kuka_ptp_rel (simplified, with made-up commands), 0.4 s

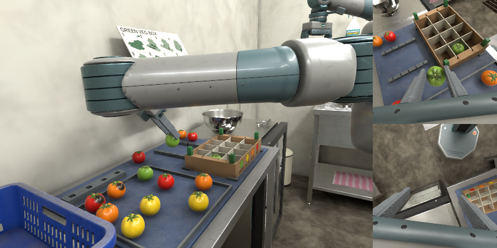R joints 124 49 -93 112 -60 102 -114, 490 -254 381, 0 0 -100, 0 100 0, 128. L joints 88 69 -90 92 -57 69 -65, 606 375 153, 11 -61 -79, -99 -17 0, 47. Torso joints 767. Base. Camera -190 709 405, 87 -43 -24, -45 -89 -5

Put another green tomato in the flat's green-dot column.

R: PTP_REL {A1 -0.07, A2 -0.02, A3 -0.03, A4 -0.03, A5 -0.06, A6 -0.04, A7 -0.03}
L: PTP_REL {A1 0.54, A2 -5.37, A3 0.06, A4 3.90, A5 -1.71, A6 1.81, A7 0.64}
L: GRIP(45.7)
